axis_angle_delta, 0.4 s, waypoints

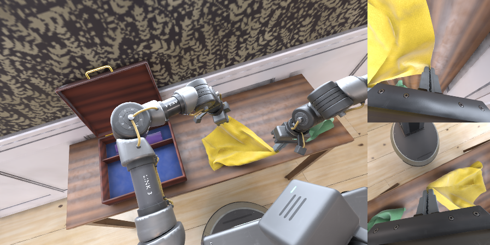R 350 -181 108, -4 26 -96, 20 95 25, 2. L 543 -42 112, 6 -39 -92, 99 -9 10, 2. Base. Camera 128 145 883, 51 -1 -86, -26 -95 -15

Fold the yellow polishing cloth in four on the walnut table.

right position: 0.4 -0.6 3.0; rotation: 0.30 -0.36 0.89 15.8; gripper: 0.0
left position: -0.9 2.3 3.0; rotation: -0.82 -0.26 -0.50 5.2; gripper: 0.0
base: 0.0 0.0 0.0
